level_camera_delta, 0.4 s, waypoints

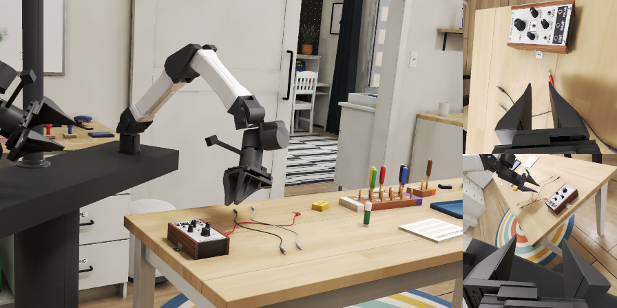R -346 234 1208, 82 50 28, -7 57 -82, 75. L 28 390 1309, -9 85 -52, -68 33 65, 28. Camera 475, 1 21 98, 100 -7 0

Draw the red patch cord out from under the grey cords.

R500500500 L504539492511483529500
